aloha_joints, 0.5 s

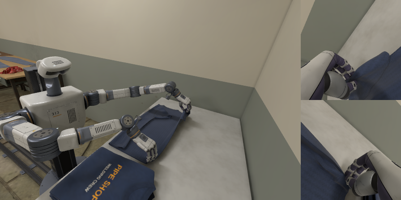R joints 98 -4 -94 68 -126 67 -110, 660 160 47, 21 4 -98, 96 20 22, 0, tips 18 48 120, 23 61 126, 4 56 125, -13 51 122, -28 53 110. L joints 90 68 -67 62 68 -63 -8, 642 641 115, 14 29 -95, -98 -6 -16, 4, tips 15 -39 123, 21 -58 125, 4 -59 124, -13 -55 122, -28 -56 109. Torso joints 467. Base. Camera 927 -287 615, -50 75 -42, 81 59 8
[1.577, 1.186, -1.165, 1.088, 1.179, -1.102, -0.137, 0.04, 0.015, -0.039, 0.123, 0.021, -0.058, 0.125, 0.004, -0.059, 0.124, -0.013, -0.055, 0.122, -0.028, -0.056, 0.109, 1.719, -0.070, -1.636, 1.195, -2.207, 1.177, -1.912, 0.00, 0.018, 0.048, 0.120, 0.023, 0.061, 0.126, 0.004, 0.056, 0.125, -0.013, 0.051, 0.122, -0.028, 0.053, 0.110, 0.467, 0.000, 0.000, 0.000]

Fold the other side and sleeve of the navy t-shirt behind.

[1.533, 1.428, -1.126, 1.414, 1.215, -1.144, 0.102, 0.00, 0.015, -0.041, 0.122, 0.021, -0.055, 0.124, 0.004, -0.057, 0.124, -0.013, -0.054, 0.122, -0.028, -0.057, 0.109, 1.743, -0.022, -1.676, 1.390, -2.344, 1.231, -1.720, 0.00, 0.021, 0.075, 0.103, 0.020, 0.035, 0.115, 0.005, 0.046, 0.120, -0.013, 0.051, 0.122, -0.028, 0.053, 0.110, 0.468, 0.000, 0.000, 0.000]
